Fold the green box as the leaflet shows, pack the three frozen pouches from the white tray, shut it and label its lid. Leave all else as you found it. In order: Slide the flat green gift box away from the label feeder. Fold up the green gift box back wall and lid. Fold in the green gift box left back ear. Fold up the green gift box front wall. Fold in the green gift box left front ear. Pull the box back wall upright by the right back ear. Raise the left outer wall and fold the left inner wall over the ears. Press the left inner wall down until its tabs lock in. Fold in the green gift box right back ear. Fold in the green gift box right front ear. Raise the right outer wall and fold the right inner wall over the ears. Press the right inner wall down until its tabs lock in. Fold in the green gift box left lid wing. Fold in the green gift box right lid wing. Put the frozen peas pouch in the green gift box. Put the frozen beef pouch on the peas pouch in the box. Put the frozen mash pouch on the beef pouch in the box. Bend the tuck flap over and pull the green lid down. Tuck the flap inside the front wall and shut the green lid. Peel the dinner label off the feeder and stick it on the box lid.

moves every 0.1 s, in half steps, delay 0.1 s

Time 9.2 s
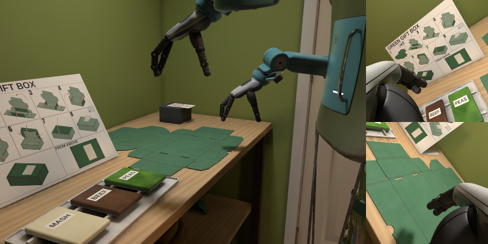C515 R551571526500600500401500515096t515488623i521606624m504606625e647526535 L500524451500600500599500485096t515512623i521394624m504394625e521484374

hold
B501498496
B503494485
B507488471
B510482457
B512477445
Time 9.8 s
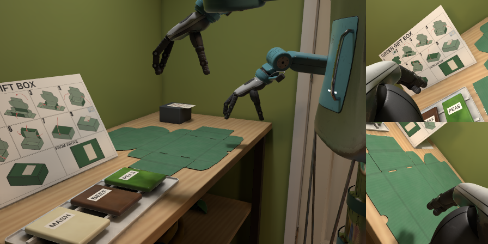C515 R556571534500600500402500521096t515488623i521606624m504606625e651526536 L501524462500600500598500479096t515512623i521394624m504394625e518484381

B513474437
B514472432
B514471429
B514471430
B514473435
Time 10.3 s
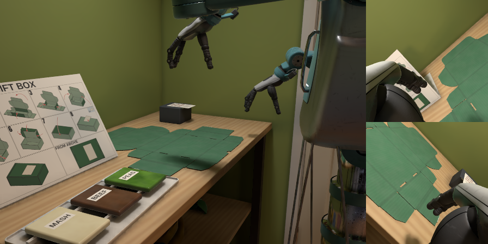C515 R581571562500600500411500545096t515488623i521606624m504606625e672526540 L509524506500600500589500455096t515512623i521394624m504394625e506484422

B512476442
B510480452
B508485464
B505491478
B501497491
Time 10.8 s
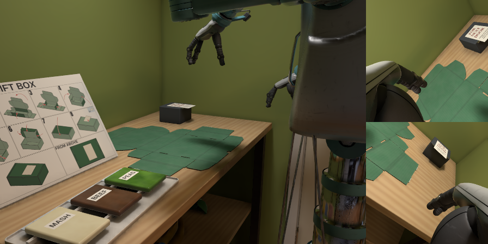C515 R603571579500600500421500561096t515488623i521606624m504606625e691526540 L523524537500600499579500439096t515512623i521394624m504394625e504484459

hold
hold
hold
hold
hold
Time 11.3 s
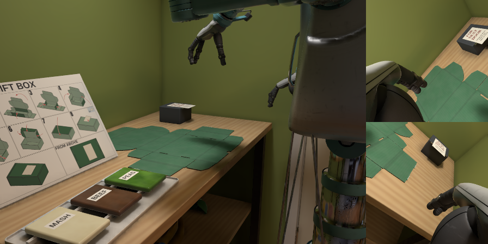C515 R604571579500600500421500562096t515488623i521606624m504606625e692526539 L523524538500600500579500438096t515512623i521394624m504394625e504484461

hold
R455506507 L475528480500498500500
R411512513498500498500 L451558460498496498500
R388514516 L436572449498494498500
R388514516500498498500 L436570449498494498500
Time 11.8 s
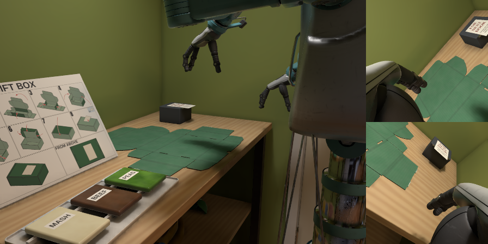C515 R589573581501600499421502562096t515488623i521606624m504606625e678533547 L515534531501600499580499440096t515512623i521394624m504394625e500489452

R390514516500498500500 L440568449500494498500
R390514516498498500500 L440570449500494498500e481524434
R389514514 L440572449498494498500
R391512514 L438570451498494498500
R392512516500498500500 L440570451498494498500
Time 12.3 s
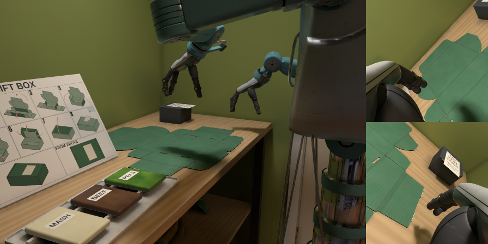C515 R560577584503600498421503561096t515488623i521606624m504606625e648541552 L499552518503600498583496445096t515512623i521394624m504394625e495497435

R392514516 L440568449498494498500
R390516516500500500500 L438570449500494498500
R390516516500500500500 L438570451500494498500e502514454
R397522514500498500500 L440570449498494500500e503512460
R409532513500498500500 L442568451498494500500e505514466
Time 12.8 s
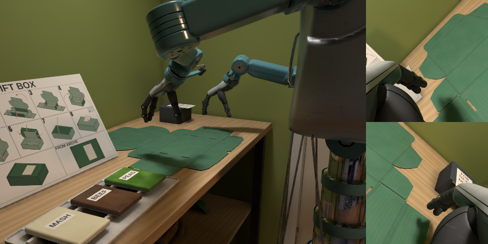C515 R534580588504600497420505560096t515488623i521606624m504606625e624538553 L485569506505600497586494449096t515512623i521394624m504394625e496501424

R443554508 L445572456500494498500e506520474
R476566504 L455574462500494498500
R498550502 L474576476
L491570491
L498544500
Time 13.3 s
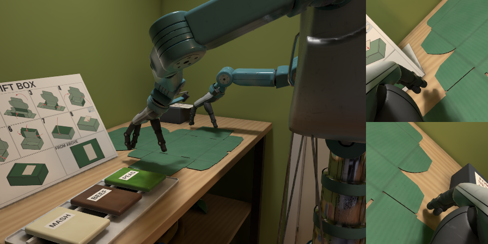C515 R524592589505600497420505559096t515488623i521606624m504606625e609534551 L474588496506600496588493453096t515512623i521394624m504394625e498507419

L500516500
hold
hold
hold
R502502500 L502502500
R506506500 L504504500
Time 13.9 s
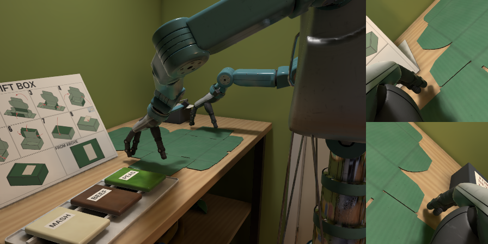C515 R524592589504600497420505559096t515488623i521606624m504606625e610534551 L474592496506600497588493453096t515512623i521394624m504394625e499510420

R508508501 L506508502
R508508501 L506508502
R504508500 L504508502
R500510500 L502508500
R500510500 L500510500
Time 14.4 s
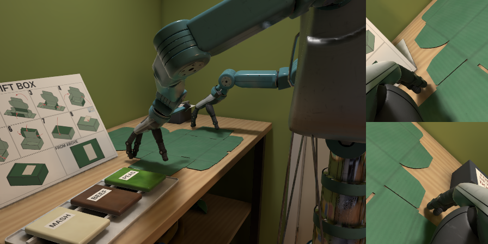C515 R526594589504600497420505559096t515488623i521606624m504606625e611535551 L475594497506600497588493453096t515512623i521394624m504394625e500511421

R500508500 L500510500
R500508500 L500508500
R500510500 L500508498
R500508500 L500510498
R500500498 L500500500
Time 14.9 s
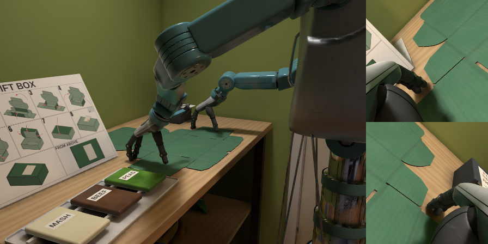C515 R526596589504600497420505559096t515488623i521606624m504606625e610535550 L475596497506600497588494453096t515512623i521394624m504394625e500512421

hold
hold
hold
hold
hold
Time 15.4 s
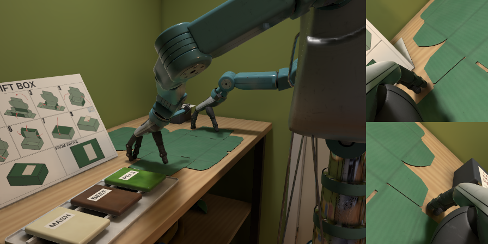C515 R526596589504600497420505559096t515488623i521606624m504607625e610535550 L475596497506600497588493453096t515512623i521394624m504394625e500512421

R507500488498502500500 L514500499500502500500
R516500477 L530502500
R538502475e548522500 L547502492
R558502478 L561502485
R570502477 L570502479
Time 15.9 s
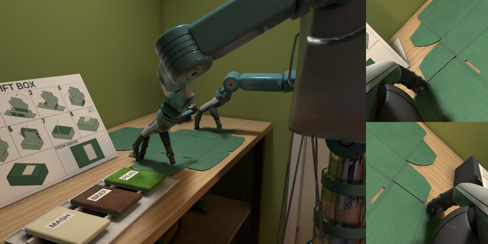C515 R533596585504600497420505560096t515488623i521606624m504607625e620539550 L484596495505600497587494452096t515512623i521394624m504393625e501514419

R572502477498500498500 L572502479
R572502477 L570502479498500498500e505508484
R572502477m500498501 L570502479m500502500e505508488
R572502479 L572502479e509512489
R570502479 L570502479m500502501e511514489
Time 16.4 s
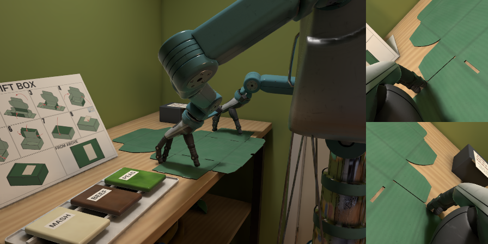C515 R550596579504600497420505560096t515488623i521606624m504607625e636543548 L501596490506600497588493452096t515512623i521394624m504393625e503516415

R562502479m500498500 L560502480500502498500e509512491
R550502482 L549502484
R529502490m500497500 L529502488
hold
R500502500
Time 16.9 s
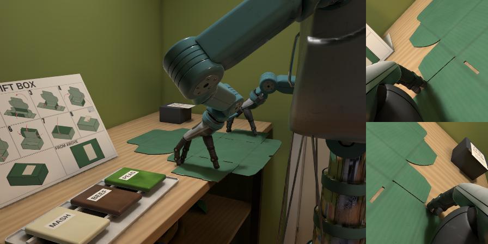C515 R562596575504600497420505560096t515488623i521606624m504606625e651544546 L513596486506600497587494451096t515512623i521394624m504393625e505519412

hold
Lm501502500
R499486486 L492482499t500495501i500505501m500501500
R499460460500496500500m500499501 L478442500t500489501i500511501
R498452446502486502500m500501500 L461416509498506500500t500488501i500512501
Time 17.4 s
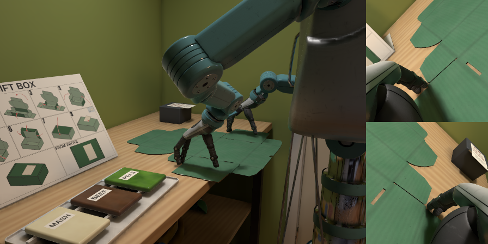C515 R562594573505600496420506560096t515488623i521606624m504605625e651544546 L512593486506600497587493451096t515509624i521398625m504394625e505519412

R500470452502472502500 L452416520498516498500t500487500i500512500e468442496
R499490460502462500500 L445426536496526496500t500498500i500501500m500502500
R499498464502460502500 L440434548496532496500t500489500i500506500m500508500
R497502464502460502500 L438438551496534496500t500496500i500504500m500504500
R499504464502460502500 L438440551496536496500t500496500i500504500m500507500
